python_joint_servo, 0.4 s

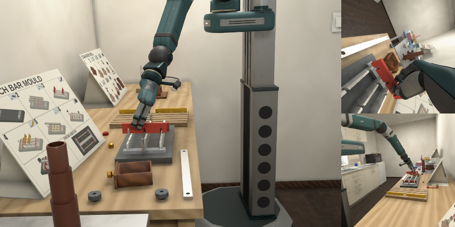R joints -60 82 59 -7 -35, 439 636 106, 42 3 -91, 5 100 6, 3, tips 15 39 124, 22 56 125, 4 57 125. Torso joints 869. Base. Camera 352 1669 412, -1 -97 -26, -100 3 -5
arm.servo_j([-1.043, 1.425, 1.026, -0.122, -0.605])
arm.gripper.move(0.003)
arm.move_thumb(0.015, 0.039, 0.124)
arm.move_index(0.022, 0.056, 0.125)
arm.move_middle(0.004, 0.057, 0.125)
torso.move(0.869)
base.move(0.000, 0.000, 0.000)

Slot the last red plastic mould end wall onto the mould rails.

arm.servo_j([-1.042, 1.474, 0.985, -0.139, -0.600])
arm.gripper.move(0.000)
arm.move_thumb(0.016, 0.052, 0.119)
arm.move_index(0.021, 0.047, 0.121)
arm.move_middle(0.004, 0.053, 0.123)
